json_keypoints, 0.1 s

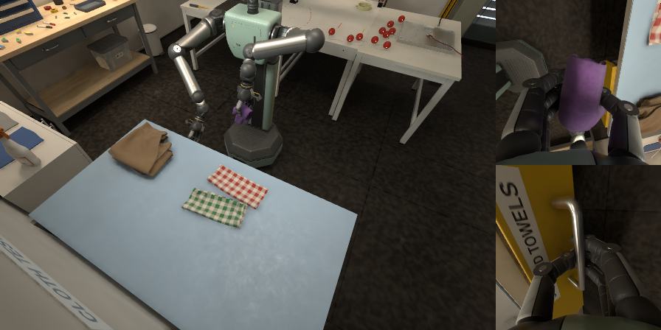R 683 -95 698, 73 1 -68, -68 -1 -73, 0, tips 0 -2 142, 23 -2 144, 0 9 146, -23 -3 144. L 530 210 973, 17 -3 -99, 97 -17 17, 24, tips 0 26 144, 23 -16 147, 0 -16 146, -23 -16 147. Base. Camera 1394 723 1824, -52 -29 -80, -49 87 0
{"right": {"points": [595.3, -95.3, 780.3, 689.8, -94.6, 705.6, 676.1, -94.7, 691.0], "thumb": [0.0, -2.4, 142.4], "index": [23.0, -2.4, 143.6], "middle": [0.0, 9.3, 146.4], "ring": [-23.0, -2.8, 143.5]}, "left": {"points": [509.8, 213.3, 1091.0, 551.0, 206.1, 976.5, 508.8, 213.7, 969.1], "thumb": [0.0, 25.6, 144.4], "index": [23.0, -15.8, 146.8], "middle": [0.0, -15.7, 146.5], "ring": [-23.0, -16.1, 146.9]}, "base": [0.0, 0.0, 0.000]}

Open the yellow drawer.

{"right": {"points": [575.6, -94.9, 783.1, 670.2, -94.2, 708.7, 656.4, -94.3, 693.9], "thumb": [0.0, 15.7, 130.7], "index": [23.0, -9.0, 140.4], "middle": [0.0, -6.0, 140.2], "ring": [-23.0, -8.9, 140.5]}, "left": {"points": [509.0, 213.2, 1091.4, 549.5, 206.2, 976.7, 509.1, 213.5, 969.6], "thumb": [0.0, 24.8, 144.1], "index": [23.0, -15.3, 146.8], "middle": [0.0, -15.2, 145.5], "ring": [-23.0, -15.6, 146.9]}, "base": [0.1, 0.1, 0.000]}
